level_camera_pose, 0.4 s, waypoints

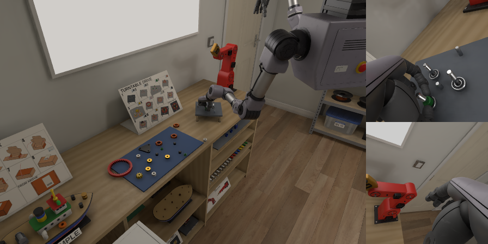R 462 247 1570, 0 100 0, -18 0 98, 96, tips 15 -12 123, 26 105 124, 5 106 125, -16 106 122, -40 102 103. L 156 826 1430, -3 100 5, 45 6 -89, 7, tips 15 -31 108, 22 -60 110, 5 -45 63, -12 -43 56, -28 -40 51. Base. Camera 891, 0 54 84, 100 0 0
R615562642500600500482500598096t500500500i500500500m500500500r500500500l500500500 L539707607497600505545506411007t500500500i500500500m500500500r500500500l500500500 B500500500

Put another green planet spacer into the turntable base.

L539706607497600505545506411011t500502500i500496500m500501506r500503508l501502506
